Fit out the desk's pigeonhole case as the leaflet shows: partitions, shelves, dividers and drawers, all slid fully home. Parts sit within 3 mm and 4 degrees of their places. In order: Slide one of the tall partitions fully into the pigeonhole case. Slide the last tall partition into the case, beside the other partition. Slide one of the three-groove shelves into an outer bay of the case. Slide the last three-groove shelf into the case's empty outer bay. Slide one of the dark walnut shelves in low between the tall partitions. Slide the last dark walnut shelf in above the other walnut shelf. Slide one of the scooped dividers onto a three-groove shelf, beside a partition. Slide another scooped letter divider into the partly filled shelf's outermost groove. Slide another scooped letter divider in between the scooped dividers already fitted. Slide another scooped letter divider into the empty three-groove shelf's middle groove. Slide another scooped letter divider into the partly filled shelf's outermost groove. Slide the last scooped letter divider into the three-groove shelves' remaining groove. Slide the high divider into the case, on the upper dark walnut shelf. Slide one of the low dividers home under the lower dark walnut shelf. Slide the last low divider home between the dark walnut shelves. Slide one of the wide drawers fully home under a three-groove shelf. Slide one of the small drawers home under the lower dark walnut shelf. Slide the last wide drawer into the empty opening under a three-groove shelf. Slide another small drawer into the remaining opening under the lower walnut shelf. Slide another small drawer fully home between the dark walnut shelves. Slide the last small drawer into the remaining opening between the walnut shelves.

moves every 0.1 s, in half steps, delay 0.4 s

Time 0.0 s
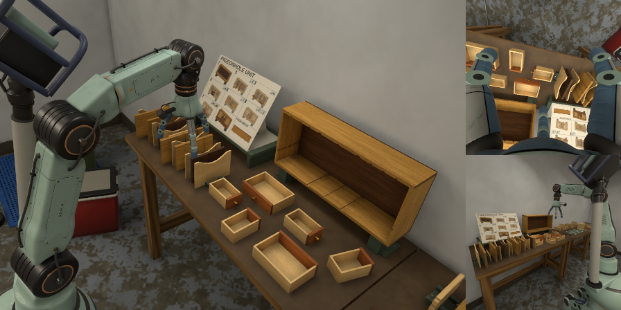C534 R475641481501600500467500594142t500418647i571541647m429541647e418599418

hold
E490498
E466493
E432486
E400480
E380476
E377475
E390478
E419484
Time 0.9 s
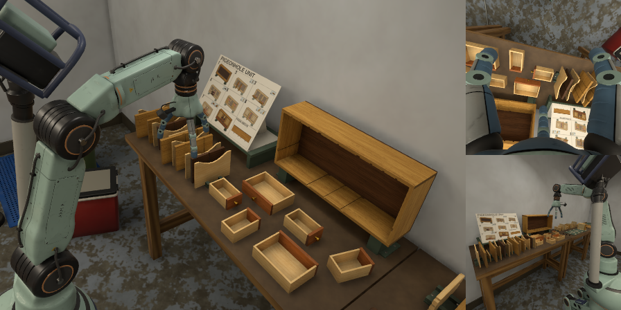C534 R475641481501600500467500594142t500418647i571541647m429541647e418599418

hold
hold
hold
hold
hold
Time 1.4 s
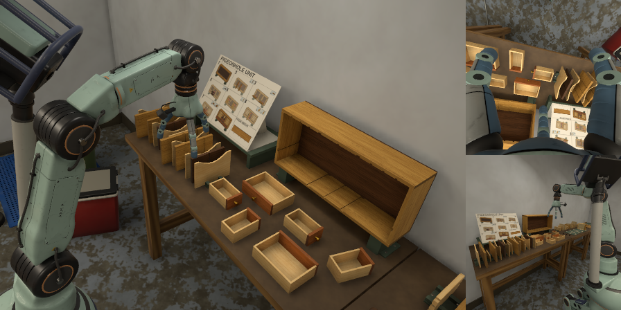C534 R475641481501600500467500594142t500418647i571541647m429541647e418599418

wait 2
R500496500
R500484500e500486500
R500470500e498468500
R502460500e498458500
R502460500e500458500
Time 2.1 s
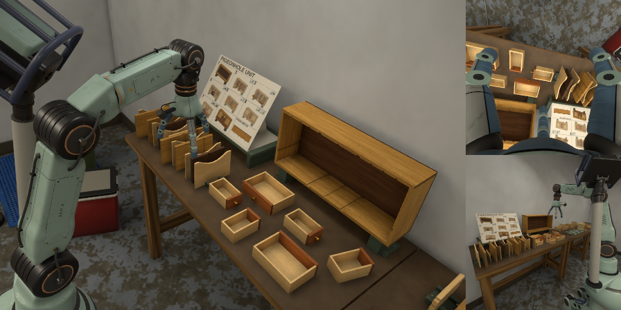C534 R475641481501600500467500594142t500418647i571541647m429541647e418599418

R500466500e500464500
R498482500e500478500
hold
hold
R500498500
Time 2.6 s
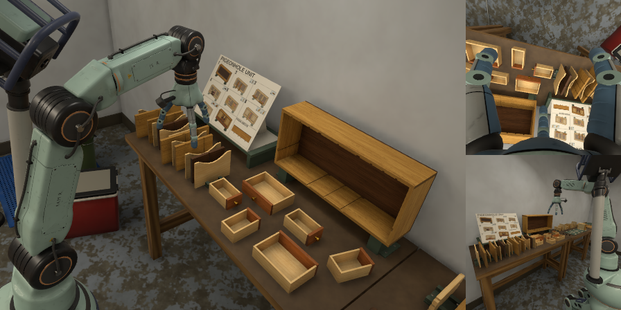C534 R475632481501600500467500594142t500418647i571541647m429541647e418591418

hold
Rt500502500i498499500m502499500
R494508515500502496500t500512500i490494500m510494500
R484518538499504488500i490494500m510494500
R471528564500506480500t500510499i491495499m509495499
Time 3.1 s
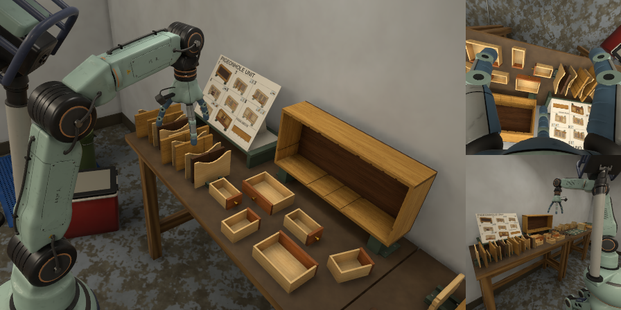C534 R475631481501600500467500594142t500418647i571541647m429541647e418589418

R459536583501506472500t500507499i491495499m509495499
R454542592503506468500t500506500i490495500m510495500
R452548594504508467500t500506500i489494500m511494500
R450552594506508465500t500506500i489494500m511494500
R450552592506506465500t500507500i490494500m510494500
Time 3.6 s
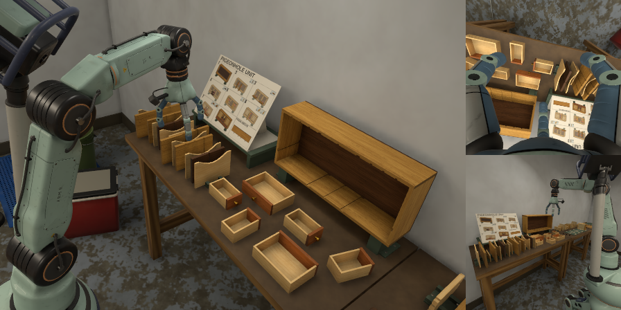C534 R471635491512599499471504595121t500431646i559534647m441534647e417589419

R450552592508504465500t500508500i490494500m510494500
R449556590510504465500t500509500i490494500m510494500
R449558586512504464500t500509500i490494500m510494500
R447560586514502462500t500509500i490494500m510494500
R449558582514502462500t500511500i490494500m510494500
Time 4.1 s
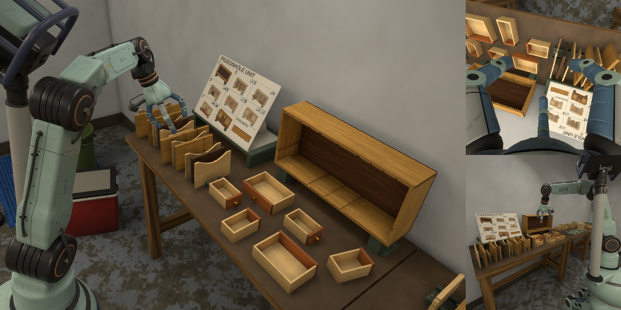C534 R459649517544590501479509597090t500442646i543525647m457525647e413591430

R450560578514502464500t500512500i490494500m510494500
R461550563515500470500t500512500i490494500m510494500
R471536543512498479500t500512500i496497500m504497500
R484518522507498489500t500512500i495497500m505497500
R495506507t500509500i499499500m501499500
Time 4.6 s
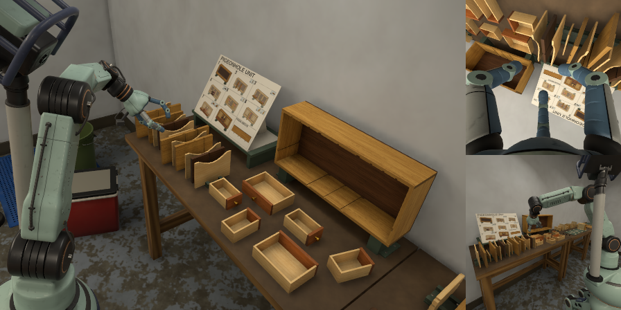C534 R445664541572569508485505599057t500457646i529517647m471517647e406598450

Rt500507497i487493495m513493495
R500500500500500500500t500504500i498499500m502499500
R500500500t500509497i488493495m512493495
Rt500499502i504503502m496503502
Rt500499502 B502502504
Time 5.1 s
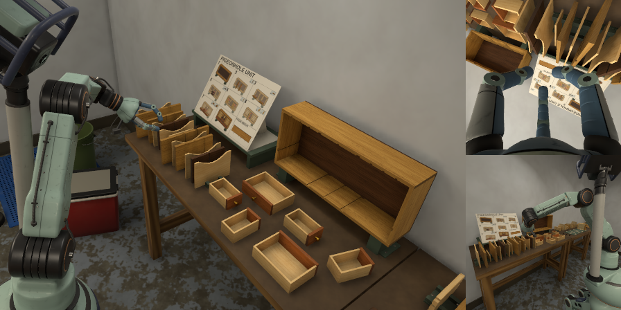C534 R440671550581558513485500599033t500474646i521512647m479512647e400605460

Rt500497502 B506508514
B510515527
B514521540
Ri501500500 B518527550
B521531556
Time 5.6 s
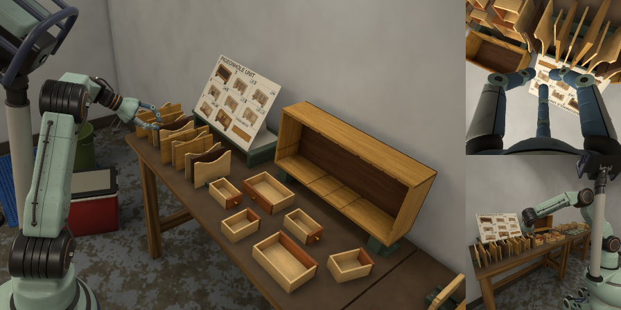C534 R439670550581558513484500599026t500477647i517510646m483510646e400605461

B523533561
B523535565
B523535565
B522533560
B520530554
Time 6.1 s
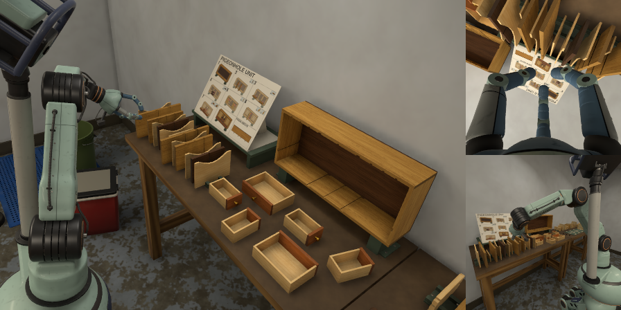C534 R416671571577558527467500594029t500478647i519511646m481511646e395605474

B516524545
B513519535
B509512524
B504505511
hold
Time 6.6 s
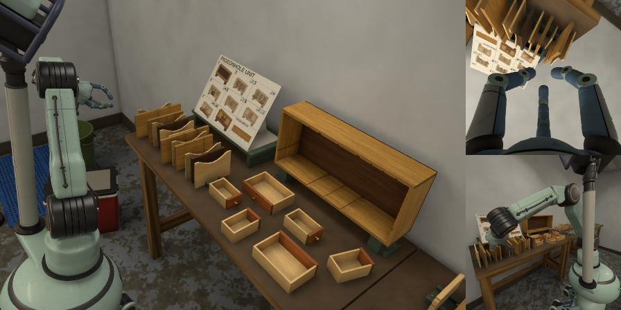C534 R382671591569558544446500584029t500478647i519511646m481511646e383605492

hold
hold
hold
hold
hold
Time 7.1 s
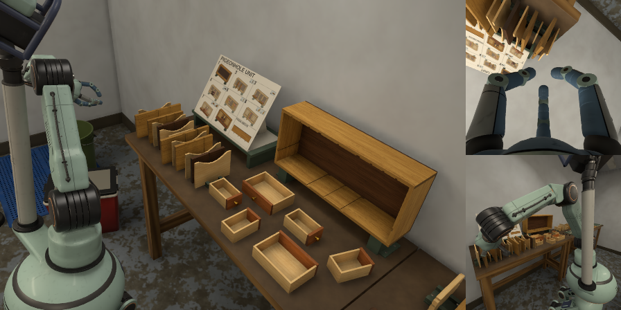C534 R372671595566558548441500581029t500478647i519511646m481511646e378605498

R512520509
R526544521
R539568532
R548586538
R553592540
R556594539500500500500
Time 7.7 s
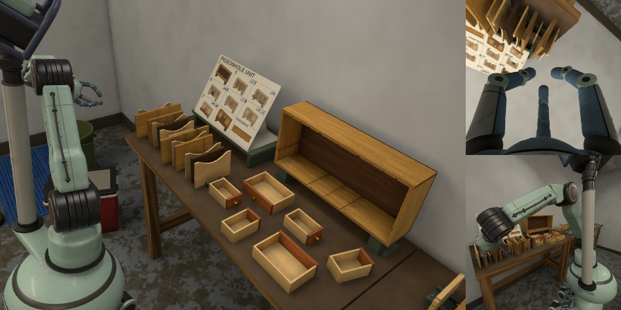C534 R373672595566558548441500581029t500478647i519511646m481511646e378606498

R555590536
R551584535
R539566526
R528546517
R514524508
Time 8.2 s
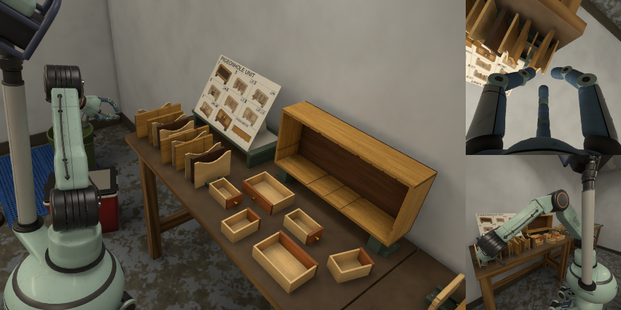C534 R386695605567557548442500581029t500478647i519511646m481511646e380615509

hold
hold
hold
R516510515
R534520528500498500500
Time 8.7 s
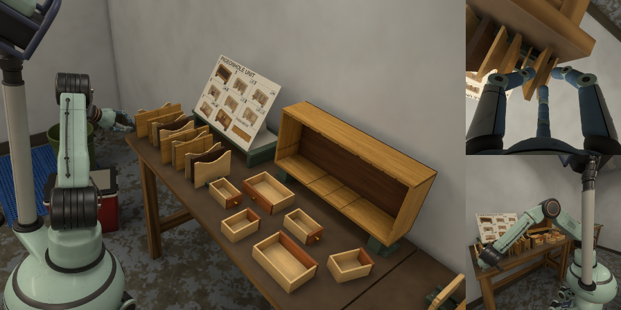C534 R396711612566557548442500581029t500478647i519511646m481511646e383624517

R537526531
R531522525
R524520520
R521518517
R512512509
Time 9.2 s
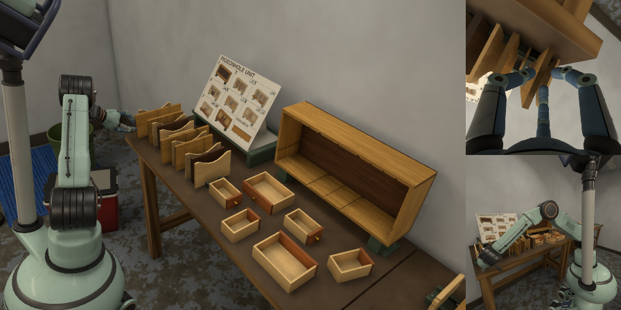C534 R401713615566557548441500581029t500478647i519511646m481511646e384626519

hold
R500498500
hold
hold
hold
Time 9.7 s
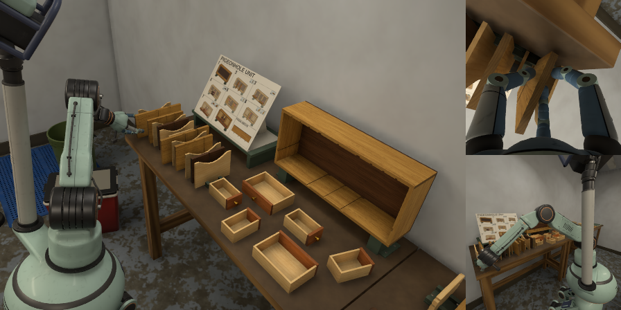C534 R406718620566557548441500581029t500478647i519511646m481511646e387631522

Rt500505500i496498500m504497500
hold
Rt500505500i496498500m504497500
Rt500505500i496498500m504497500
Rt500501500i496498500m504498500
Ri496497500m501500500
Ri496497500
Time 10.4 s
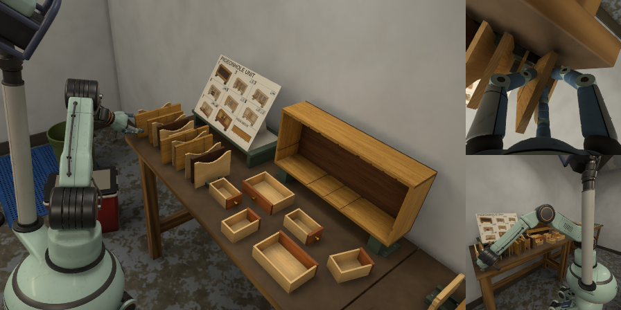C534 R406718620566557548441500581023t500481647i517510647m483510647e387631522

Rt500500499i495497499
Ri495496499
Ri495496500m499500500
Ri495496500
Ri495496500
Rt500506498i493495496m506496497
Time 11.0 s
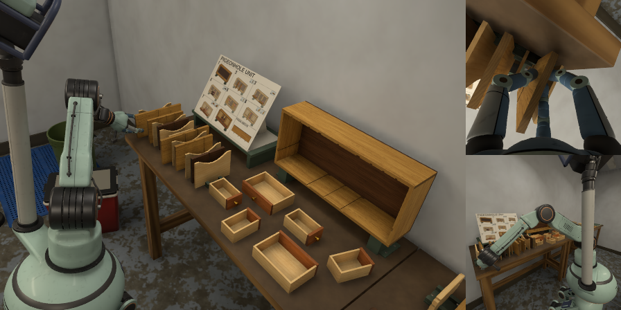C534 R406718620566557548441500581016t500482647i512508647m486508647e387631522

Rt500515493i483489487m518490490
Rt500523487i474483476m526485481
Rt500525486i475482476m524485482
R498494499m523486481
R498486499i476482478m523486482
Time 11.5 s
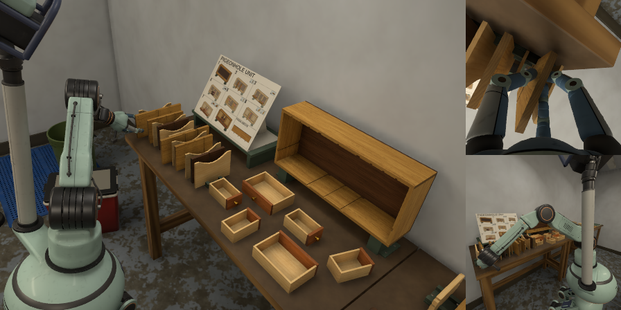C534 R406718620566557548441500581013t500481647i507506648m487508646e387631522

R496470499
R496454499
R496440499
R500430500501500498500i476483477
R512416509
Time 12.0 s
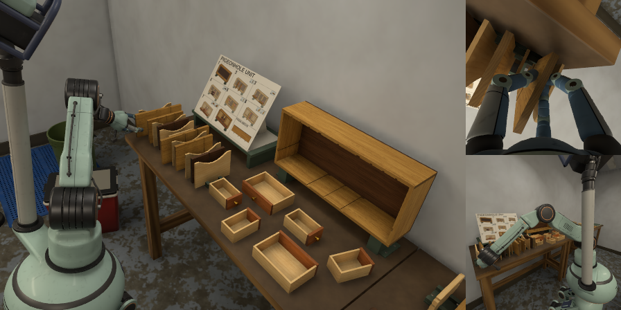C534 R406716620566557548441500581005t500483646i503505645m493505643e387630522

R525400518
R539394528
R553396540
R553398542
R539390532503500499500
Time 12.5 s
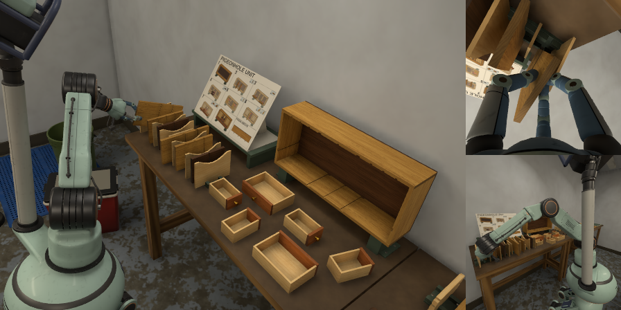C534 R406699620566557548441500581005t500483646i503505645m493505643e388622517

R517380513
R492380493
R487386478
R503394469498500499500
R537418459493498502500
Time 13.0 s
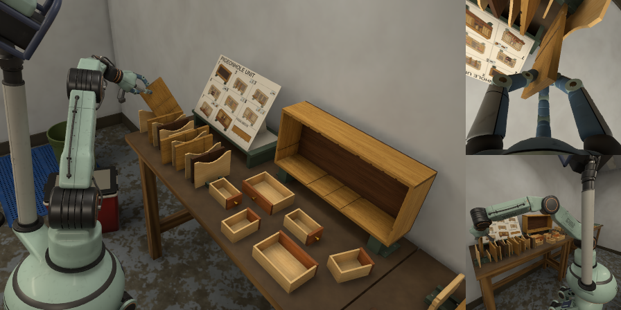C534 R419670629566558548441500581005t500483646i503505645m493505644e394619515

R578452448490500505500
R602474441487500506500
R610484437487500506500
R607490434487498506500
R606494431489498506500
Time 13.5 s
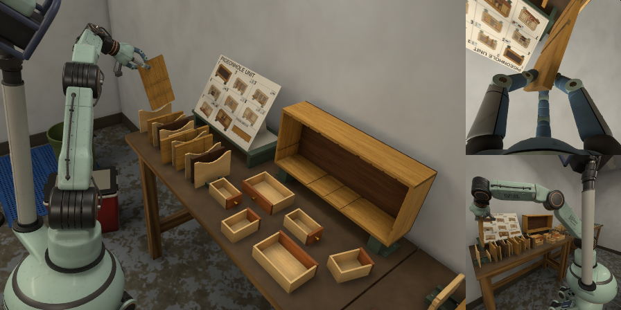C534 R421641622565559547440502580005t500483646i502505645m493505644e395611507

R606496431490498505500
R605498433490500505500
R603500432492500505500
R602502430492500503500
R600500425492500503500
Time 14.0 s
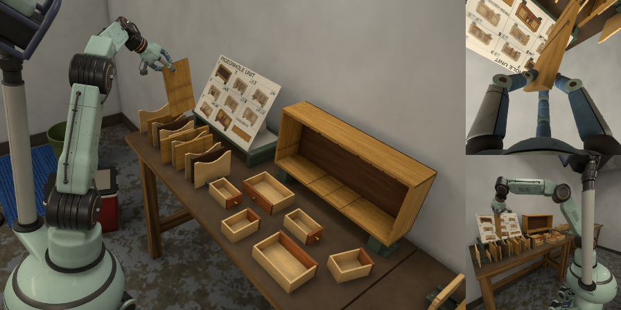C534 R450637605561568541439507579005t500483646i502505645m493505644e409599492

R596500423492500503500
R593500420492500503500
R591498415494500504500
R587500411496502505500
R583502407496502505500
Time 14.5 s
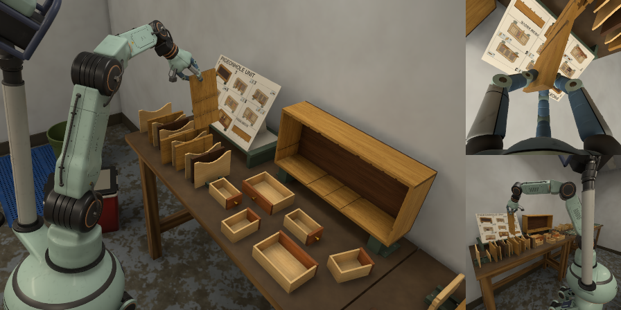C534 R478638585557574536438511578005t500483646i502505645m493505644e417594479

R579506406496502505500
R577512405498502506500
R577516405500502506500
R579522406500502504500
R578526408500504504500
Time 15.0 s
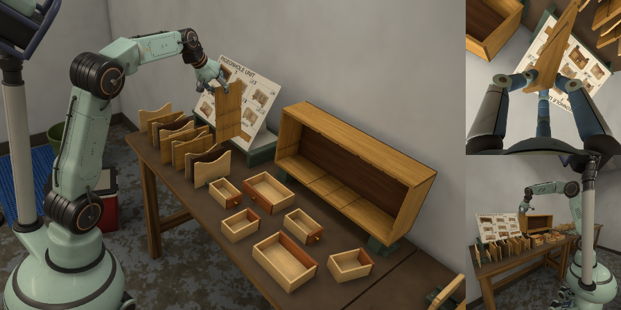C534 R503638561553578532437512577005t500483646i502505645m493505644e420591469

R578530408503504503500
R576532409506504502500
R576534409506504502500
R574536408504504501500
R574536406504504500500
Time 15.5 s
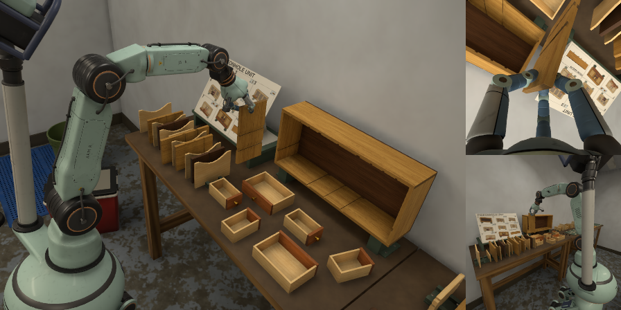C534 R525644534549582531438508578005t500483646i502505645m493505644e424590463

R571532416506504500500
R566526433505504498500
R559518463503502497500
R550508498
R533502515
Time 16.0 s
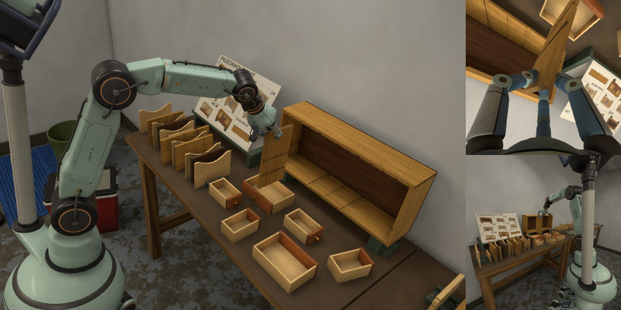C534 R546654509548581534440502580005t500483646i502505645m493505644e433593461

R513500511
hold
R498496499
hold
R503498503
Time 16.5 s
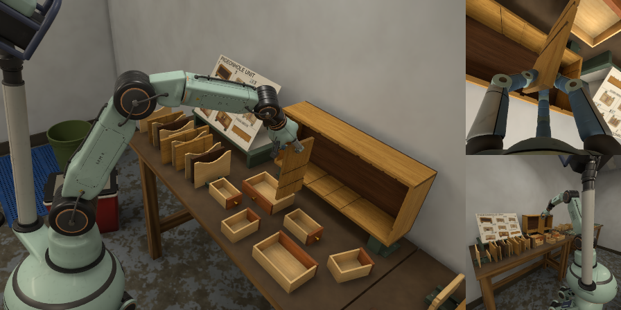C534 R561658501549580535441500581005t500483646i502505645m493505644e445598460

R507496505498500499500
R510494508496498499500
R512494509496498499500
R512494509497498497500
R512494509497498497500
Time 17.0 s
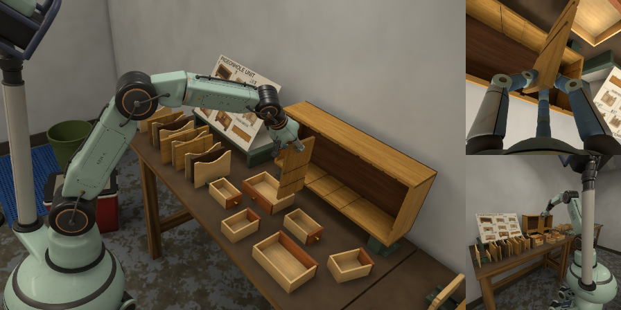C534 R561658502549580535441500581005t500483646i502505645m493505644e446599461

R508494507
R507496505498498499500
hold
R502500501
hold
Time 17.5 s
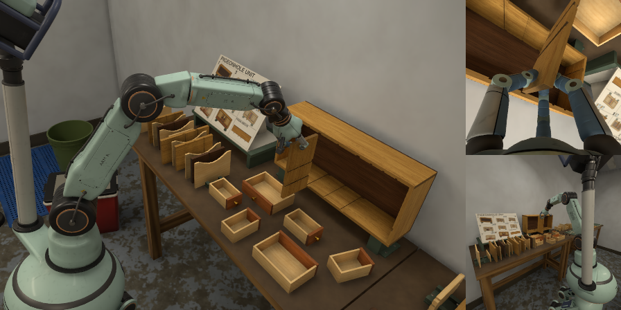C534 R564657504550580533440504580005t500483646i502505645m493505644e449601462

R500498500
hold
hold
hold
hold
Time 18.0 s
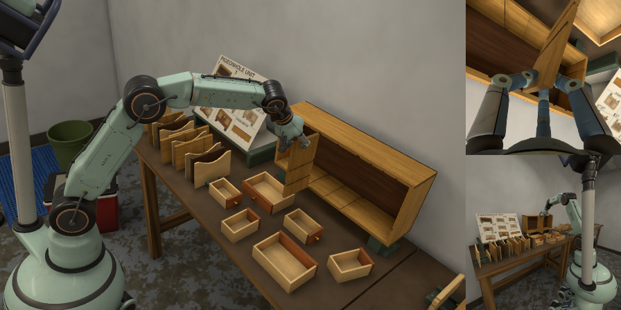C534 R565657504549580533439505579005t500483646i502505645m493505644e450602462

hold
hold
R501500498498500499500
hold
hold
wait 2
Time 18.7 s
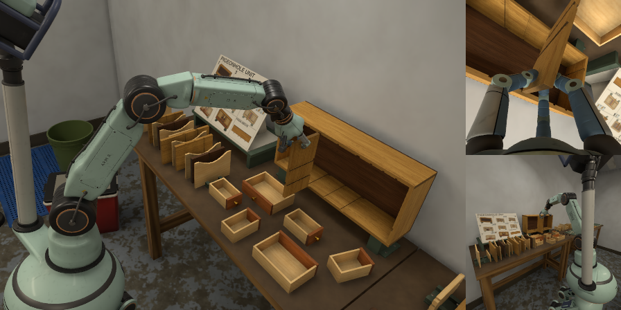C534 R565657504550580533439505579005t500483646i502505645m493505644e450602462

R505498504
R510498508
R514500509
R514500509
hold
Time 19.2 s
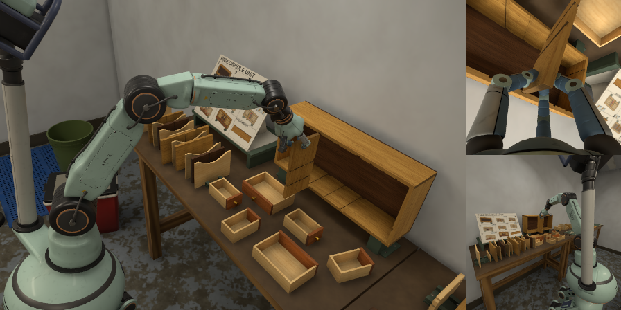C534 R566657504550581532439506579005t500483646i502505645m493505644e450602462

R501498503
hold
hold
R510498506504498495500
R520498514507498492500
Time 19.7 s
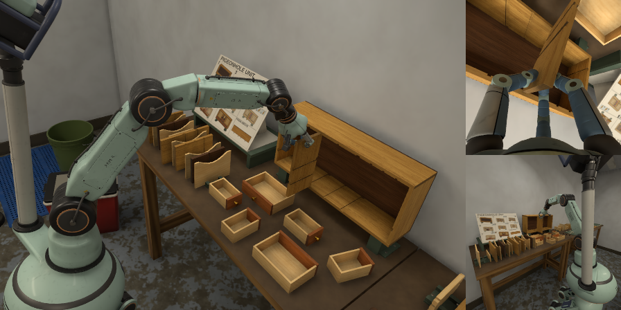C534 R569657506550581532439506579005t500483646i502505645m493505644e453604464

R530500522505500493500
R533498526
R523498517
hold
hold
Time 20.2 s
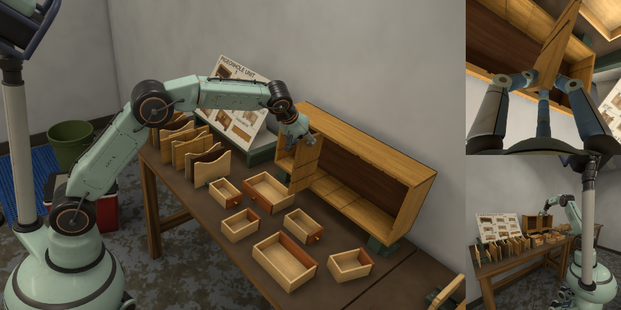C534 R571657508552578535439505579005t500483646i502505645m493505644e454605464

hold
hold
hold
hold
R500494500
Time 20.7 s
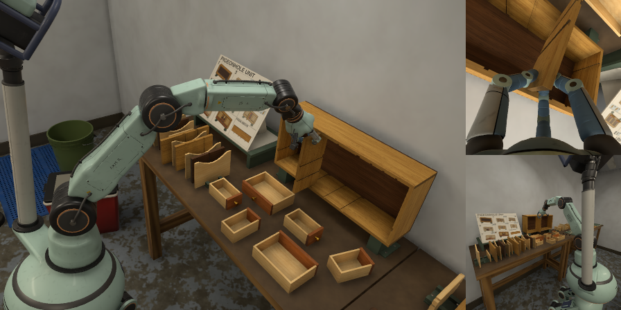C534 R575657511553578535439506579005t500483646i502505645m493505644e459610465

hold
hold
hold
R498498499t500513494i487490490m512493492
Rt500501500i499500500m501500500
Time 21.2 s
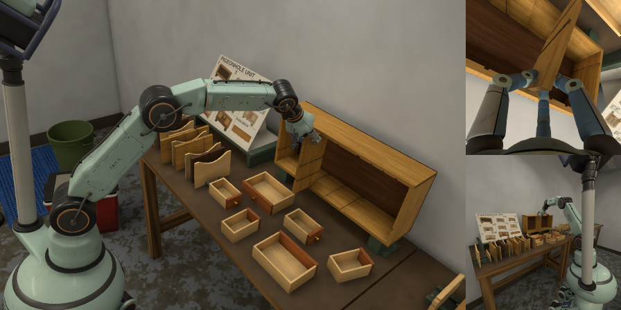C534 R576657512553578535439506579005t500483646i503505645m493505644e459610465

Rt500498500i502501500m498501500
Rt500496500i503502500m497502500
Rt500493499i511505499m493503500
Rt500493499i512505500m492504501
Rt500498500i512504501m493503502
Rt500502500m495502502
R490508492501500503500
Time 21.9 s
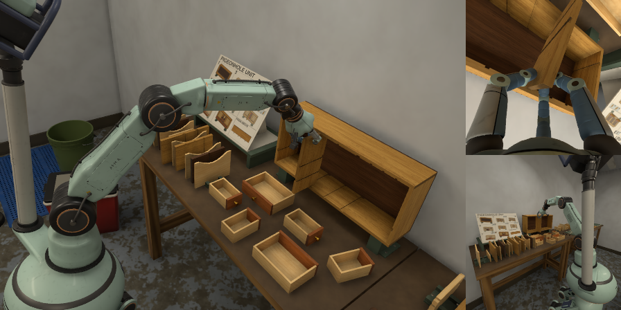C534 R575656511553577535439506579012t500479647i506507645m490507644e459609465

R470520478502502505500m498501501
R452528464503506508500t500504501i497497501m503498501
R442534456505508510500t500504500
R452534462510516512500t500505500i496497500m505498500
R474530479518526515500t500505500i495497500m505497500
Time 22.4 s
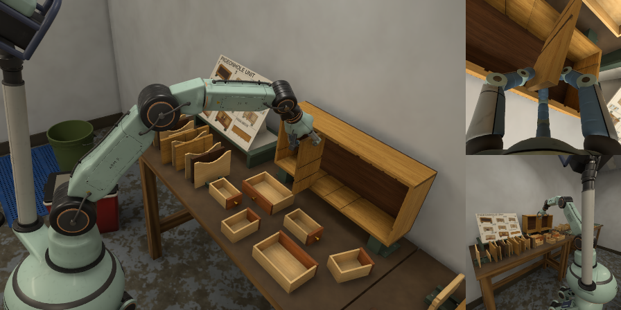C534 R574658510552578536439504579028t500477646i518512646m482510646e458609465

R491524490521534519500t500505500i495497500m505497500
R496520494525538518500t500505500i495497500m505497500
R496520494525540518500t500505500i495497499m505497499
R497520492525540518500t500505500
R497522492525538518500t500505498i492496496m507493496
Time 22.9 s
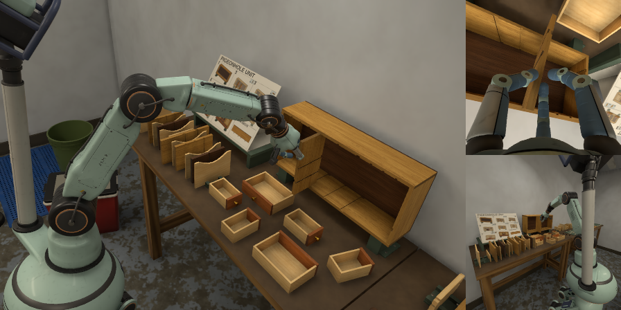C534 R563666502549579536453489588016t500483647i514508647m486508647e448600461

R497522490526538516500t500511494i484491491m514487490
R500522489526540516500t500514492i481489488m516486488
R497522492525540518500t500509495i487494492m512492492
R493520495525540518500t500501499i496499498m503497498
R493522495525538518500t500498502i503503502m495501502
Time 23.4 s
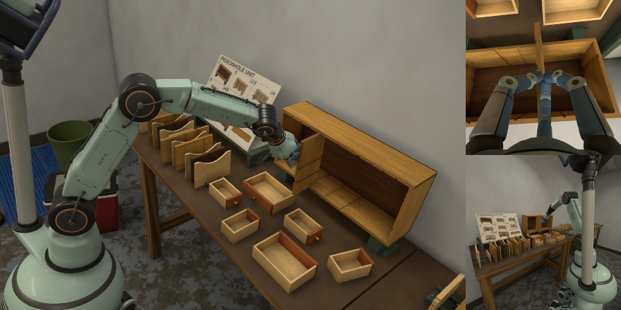C534 R561672500550578537491462592001t500491646i507503645m495506645e448600461

R496520494526538516500
R495522492526540516500m497501501
R496520494526538516500
R497522497525538518500
R512524507518530513500
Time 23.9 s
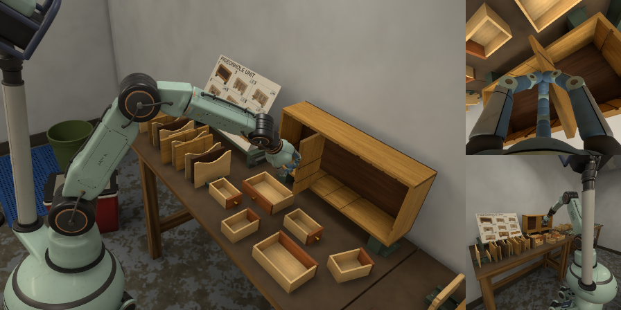C534 R560678498551577538532442575002t500490646i508503646m493504646e447600460

R534526524510514506500i499501500m501500500
R550520536504504501500
R559510542
R558502544500500500500
R554500542
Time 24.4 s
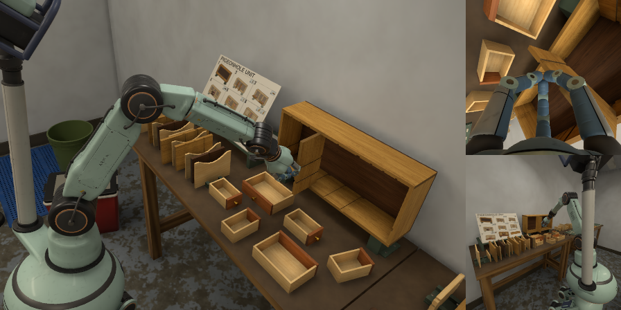C534 R562684499553576537560435547004t500490647i509504647m491505646e449601461

R545498534
R532498523
R521500517
R517500513i501502500
R514500509i501502501
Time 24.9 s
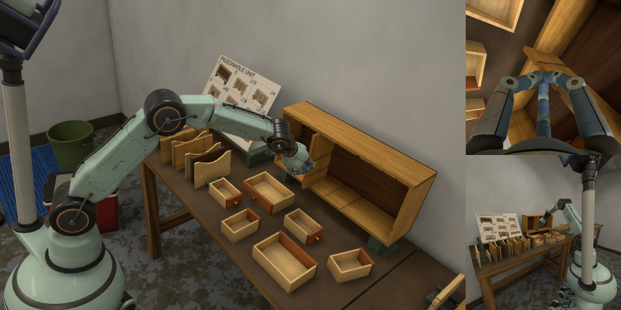C534 R577686510552577537562436546003t500490647i508504646m492505646e462612465

hold
Ri502502501
R502500501
Ri502503501
hold
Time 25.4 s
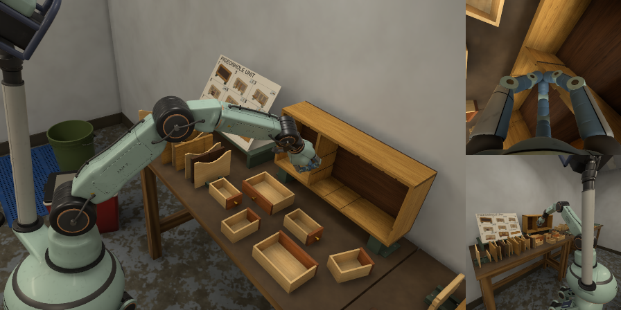C534 R582686513552577537561436546003t500490647i507504646m492505646e467618468

R488500493
R468498477i502504502
R443496482496492500500t500488499i511507500m489506500
R420496512490480505500t500487500i511505500m489507500
R407500546484470509500t500490500i509504499
R407500565479462509500
R404500572477458508500
